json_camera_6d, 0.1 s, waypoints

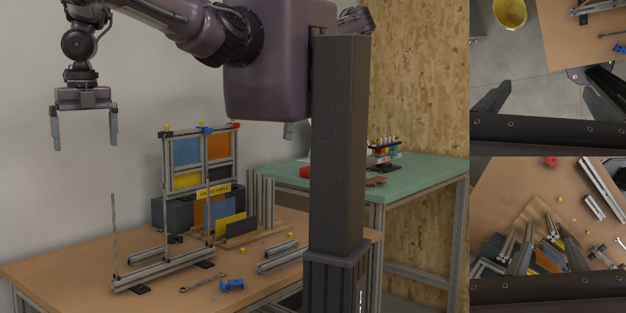R 191 -72 1833, -10 99 10, 5 10 -99, 50. L -325 -30 1104, 1 98 18, 87 -10 49, 110. Base. Camera 1344, -1 -98 -19
{"right": {"position": [0.191, -0.072, 1.833], "rotation": [0.994, 0.091, 0.057, 0.048, 0.100, -0.994], "gripper": 0.050}, "left": {"position": [-0.325, -0.030, 1.104], "rotation": [-0.496, -0.152, 0.855, 0.868, -0.099, 0.487], "gripper": 0.110}, "base": [0.000, 0.000, 0.000]}

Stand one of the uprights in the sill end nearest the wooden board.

{"right": {"position": [0.172, -0.014, 1.829], "rotation": [0.957, 0.036, 0.289, 0.283, 0.120, -0.952], "gripper": 0.050}, "left": {"position": [-0.325, -0.030, 1.104], "rotation": [-0.496, -0.152, 0.855, 0.868, -0.100, 0.486], "gripper": 0.110}, "base": [0.000, 0.000, 0.000]}
